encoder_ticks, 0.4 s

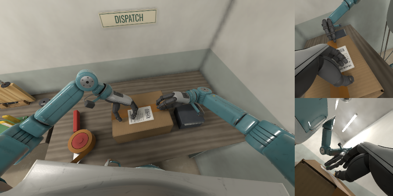R joints 46 27 -62 62 -26 80 69, 395 -33 153, -27 84 -47, -15 44 88, 19, tips 15 27 125, 21 61 126, 4 61 125. L joints 29 37 -34 114 77 -85 -10, 336 117 137, -38 -9 -92, -40 92 7, 41, tips 15 -19 124, 24 -74 125, 6 -76 127. Torso joints 378. Base. Head 5 54. Camera 118 5 604, 58 5 -81, 8 -100 0
2568,2351,1339,2756,1750,2963,2838,19,15,27,125,21,61,126,4,61,125,2382,2467,1665,3350,2925,1086,1933,41,15,-19,124,24,-74,125,6,-76,127,378,0,0,2048,2101,2668

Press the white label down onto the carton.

2450,2470,1436,2933,1832,2803,2800,14,15,32,124,21,61,126,4,61,125,2428,2409,1627,3328,2893,1073,1976,41,15,-19,124,24,-74,125,7,-76,125,378,0,0,2048,2102,2668
